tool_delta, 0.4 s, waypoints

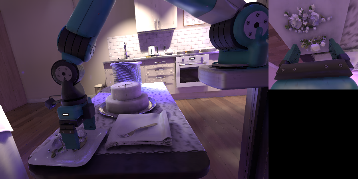R -179 220 378, 0 100 0, 17 0 99, 88. Camera 266, -2 25 97, 100 9 0

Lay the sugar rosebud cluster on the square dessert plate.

R500500422
